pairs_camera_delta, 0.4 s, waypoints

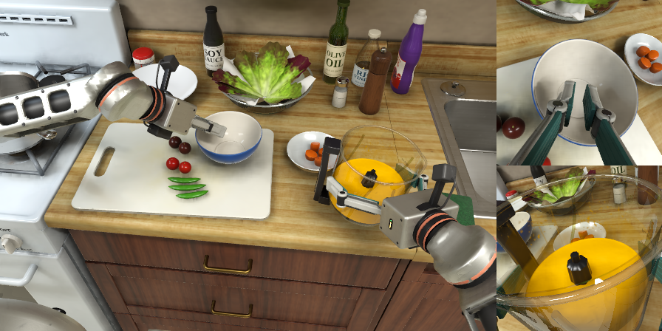R 220 19 762, -31 -42 85, 95 -17 26, 136. L -73 -80 884, 56 16 81, 74 36 -57, 13. Camera 669, -1 -70 -71

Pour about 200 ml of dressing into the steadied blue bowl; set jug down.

R: position x=+0 y=-1 z=-2 grip=-16 | L: position x=-43 y=-48 z=+5 rotation rx=-4.6 ry=-0.4 rz=+5.3 grip=+32
